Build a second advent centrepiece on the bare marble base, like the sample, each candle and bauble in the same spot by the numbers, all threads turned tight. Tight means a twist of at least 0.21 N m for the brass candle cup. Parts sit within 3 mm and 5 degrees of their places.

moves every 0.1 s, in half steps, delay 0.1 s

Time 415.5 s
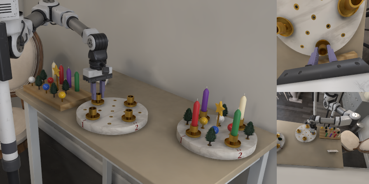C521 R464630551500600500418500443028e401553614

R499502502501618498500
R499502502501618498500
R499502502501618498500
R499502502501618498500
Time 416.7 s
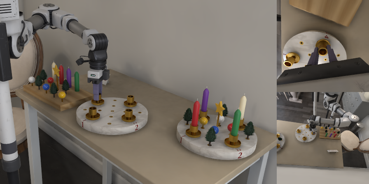C521 R464630552500600500529500596028e401558615

hold
R500502500500506500500
hold
hold
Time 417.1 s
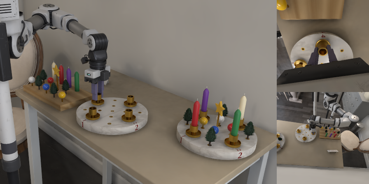C521 R464630552500600500550500587027e401559615

R500502500500500500510
R500502500500500500508
hold
hold
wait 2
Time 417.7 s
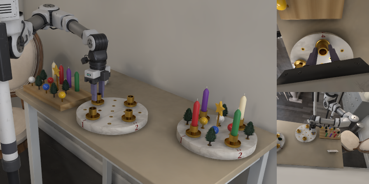C521 R464631552500600500550500586035e401559615

R499500502500492500500
R499500502500454500500
R500500500500410500500
R500500500499386502500e500500500
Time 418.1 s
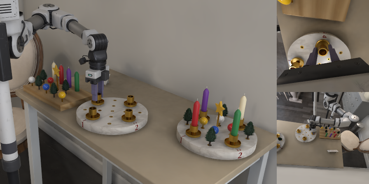C521 R464631552500600500531500595035e401558615

R500500500499382502500
R500500500499382502500
R500500500500382500500
R500500500500382500500
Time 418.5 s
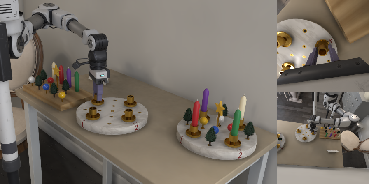C521 R464631552500600500451500587035e401557615

R500500500500382500500
R500500500497382500500
R500500500497382500500e498502499
R500500500500382500500
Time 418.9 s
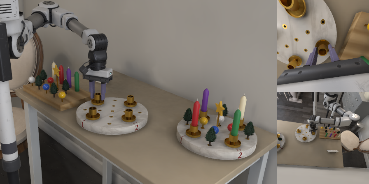C521 R464631552500600500402500522035e401555614

R501500498500382500500
R500500500499382502500
R500500500499382502500
R500500500500382500500
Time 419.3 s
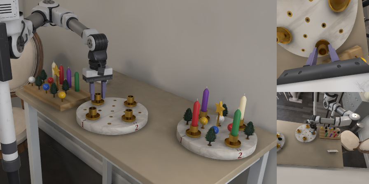C521 R464631552500600500418500442035e401554614

R500500500500382500500
R500500500499382502500
R500500500499382502500
R500500500500382500500e501496498
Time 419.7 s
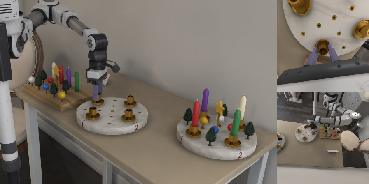C521 R464631552500600500478500402035e401552614

R500500500500382500500
R500500500500382500500
R500500500499382502500
R500500500499382502500
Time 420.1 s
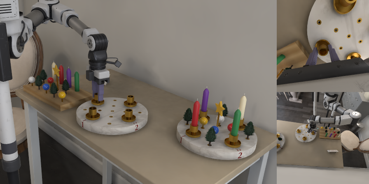C521 R464631552500600500566500425035e402550613

R500500500500382500500
R500500500500382500500
R500500500500390500500
R500500500500428500500
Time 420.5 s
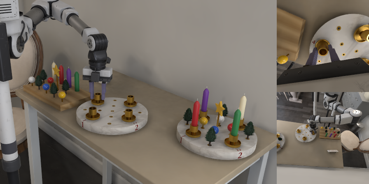C521 R464631552500600500600500498035e402547612

hold
hold
R500500500500500500464
hold
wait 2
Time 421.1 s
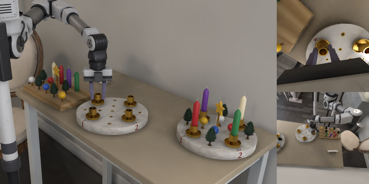C521 R464631552500600501598500520035e402546612

hold
hold
R499500502500508500500
R499500502500546500500
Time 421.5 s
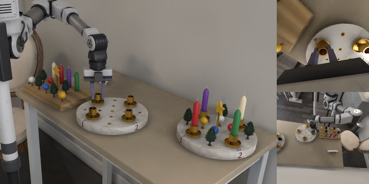C521 R464631552500600501598500519028e402546612

R500500500500590500500
R500500500500614500500e496522507
R500500500500618500500
R499500502501618498500
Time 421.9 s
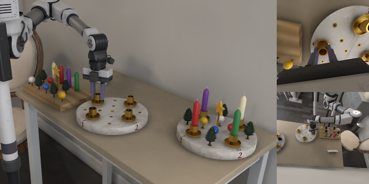C521 R464631552500600500591500459028e402548613

R499500502501618498500
R499500502501618498500
R500500500501618498500
R500500500501620498500
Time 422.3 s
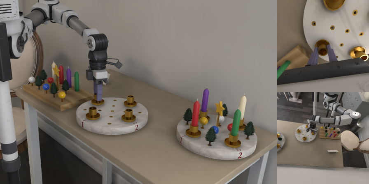C521 R464631552500600500531500405028e402551613

R499500502501620498500
R499500502500618500500
R499500502500618500500
R499500502501618498500
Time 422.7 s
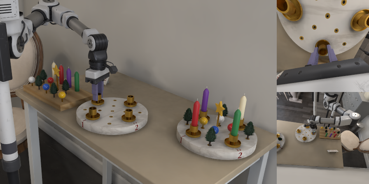C521 R464631552500600500450500414028e401553614

R499500502501618498500
R499500502501618498500
R499500502501618498500
R499500502501620498500
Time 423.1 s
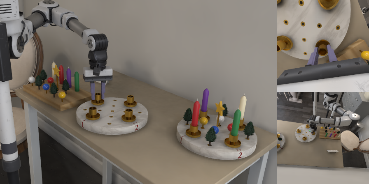C521 R464631552500600500402500480028e401555614

R500500500501620498500e500516503
R500500500501618498500
R499498502501618498500
R499498502503618497500
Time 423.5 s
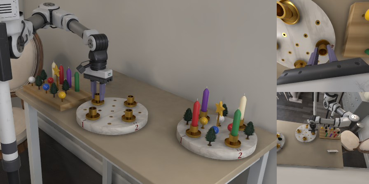C521 R464631552499600500419499559028e401557615

R499498502501618496500
R500498500500618497500
R500498500500620500500
R500498500501620498500
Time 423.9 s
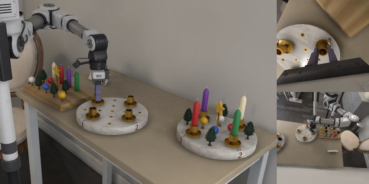C521 R464631552500600500490500599028e401558615

R499498502501610498500
R499498502500572500500
R499498502500530500500
hold
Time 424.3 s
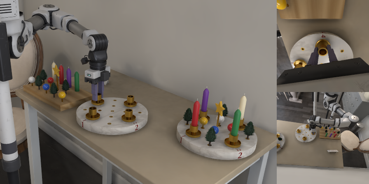C521 R464631552500600500551500586028e401559615

hold
R499498502500498500510
R499498502500498500508
hold
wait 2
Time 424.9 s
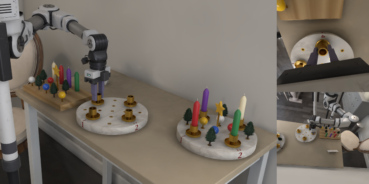C521 R464631552500600500551500586036e401559615

hold
R501500498500492500500
R501500498500456500500
R500500500500418500500
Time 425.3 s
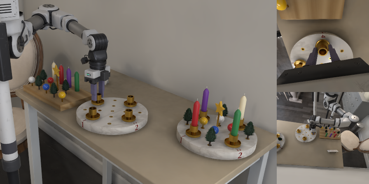C521 R464631552500600500550500587036e400559615

R500500500499396502500
R500500500499390502500e500500500
R500500500499390502500
R498502499500390500500
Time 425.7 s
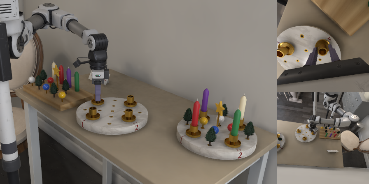C521 R464631552500600500476500597036e401558615

R500500500500390500500
R500500500499390502500
R500500500499390502500
R500500500500390500500
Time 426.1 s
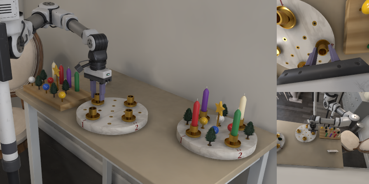C521 R464631552500600500415500553036e401556615

R500500500500390500500e500498500
R500500500500390500500
R500500500497390500500
R500500500499390502500
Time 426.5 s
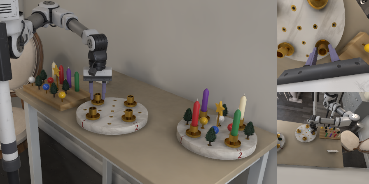C521 R464631552500600501403500478036e401555614

R500500500499390502500
R501500498500390500500
R500500500500390500500
R500500500500390500500
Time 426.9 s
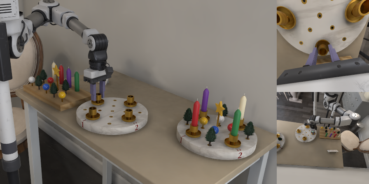C521 R464631552500600500446500416036e401553614

R500500500500390500500
R500500500499390502500e501496498
R500500500499390502500
R500500500500390500500
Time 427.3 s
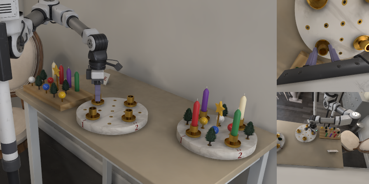C521 R464631552500600500511500401036e401551614

R500500500500392500500
R500500500500392500500
R500500500499390502500
R500500500499390502500
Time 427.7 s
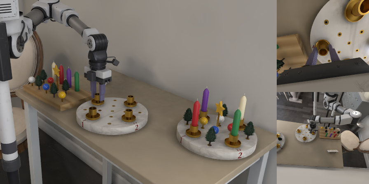C521 R464631552500600500583500445036e402549613

R500498500500390500500e498492499
R500498500500396500500
R500500500500432500500
hold
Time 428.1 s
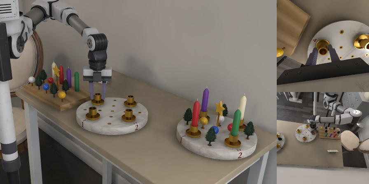C521 R464631552500600500599500515036e402547612

hold
R500500500500500500464
hold
hold
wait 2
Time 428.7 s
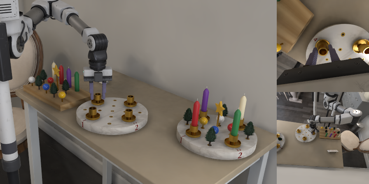C521 R464631552500600500598500520034e402547612

hold
R500500500500508500500
R500500500500548500500
R500500500500590500500
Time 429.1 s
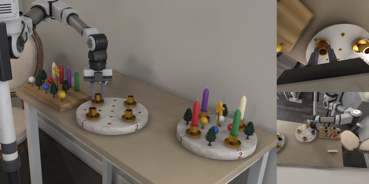C521 R464631552500600500598500520028e402547612

R500500500500612500500
R500500500501618498500
R500500500500618497500
R500500500500618497500
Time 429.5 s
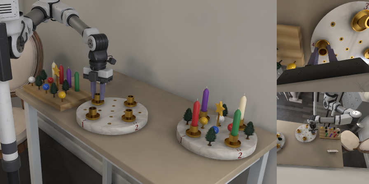C521 R464631552499600500587501450028e402549613

R498500499500618497500
R498500499500618497500
R497500500500618500500
R497500500500620500500
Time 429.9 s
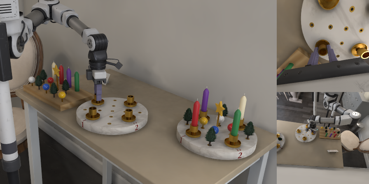C521 R464631552500600500521500402028e401551614

R499500502500620500500
R499500502500618500500
R499500502501618498500
R499500502501618498500e497516503
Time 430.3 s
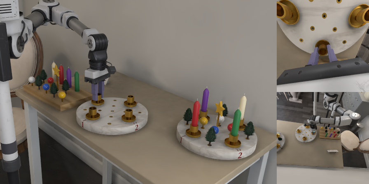C521 R464631552500600500441500419028e401553614

R499500502501618498500
R499500502501618498500
R499500502501618498500
R499500502501618498500
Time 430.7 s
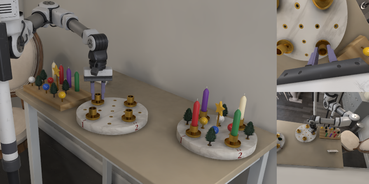C521 R464631551500600500401500489028e401556615

R499500502501620498500
R499500502501620498500
R499500502501618498500
R499500502501618498500
